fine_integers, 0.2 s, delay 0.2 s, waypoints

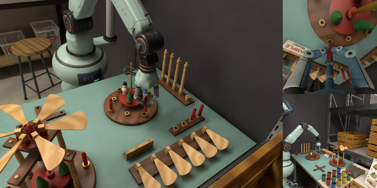R 516 67 909, 1 0 -100, -4 100 0, 9, tips 0 -12 147, 11 6 146, -11 6 146. Base. Camera 1016 -296 1432, -65 44 -62, 54 84 4
51621,6738,90940,-618,31351,5,904,0,-1230,14655,1078,607,14629,-1142,597,14643,0,0,0

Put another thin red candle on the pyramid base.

51569,6656,89859,-623,31395,-36,0,0,-559,14327,45,44,14026,-250,114,14144,-52,21,2
